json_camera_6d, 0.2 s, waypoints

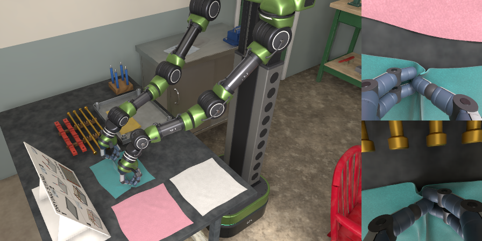R -343 186 1577, 0 80 60, 82 -35 45, 0, tips 0 6 140, 12 9 145, -12 15 144. L -227 282 1449, 0 79 61, -81 36 -47, 0, tips 0 -4 140, 12 -15 145, -12 -14 145. Base. Camera 1918, 0 -80 -61
{"right": {"position": [-0.343, 0.186, 1.577], "rotation": [-0.569, -0.494, 0.657, 0.822, -0.346, 0.453], "gripper": 0.000, "thumb": [0.000, 0.006, 0.140], "index": [0.012, 0.009, 0.145], "middle": [-0.012, 0.015, 0.144]}, "left": {"position": [-0.227, 0.282, 1.449], "rotation": [0.591, 0.490, -0.641, -0.807, 0.362, -0.467], "gripper": 0.000, "thumb": [0.000, -0.004, 0.140], "index": [0.012, -0.015, 0.145], "middle": [-0.012, -0.014, 0.145]}, "base": [0.000, 0.000, 0.000]}

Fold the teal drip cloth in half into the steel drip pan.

{"right": {"position": [-0.343, 0.178, 1.571], "rotation": [-0.570, -0.494, 0.657, 0.822, -0.346, 0.453], "gripper": 0.000, "thumb": [0.000, 0.018, 0.132], "index": [0.012, -0.006, 0.137], "middle": [-0.012, 0.002, 0.139]}, "left": {"position": [-0.226, 0.276, 1.443], "rotation": [0.590, 0.490, -0.641, -0.807, 0.361, -0.467], "gripper": 0.000, "thumb": [0.000, -0.017, 0.133], "index": [0.012, 0.001, 0.139], "middle": [-0.012, 0.000, 0.139]}, "base": [0.000, 0.000, 0.000]}
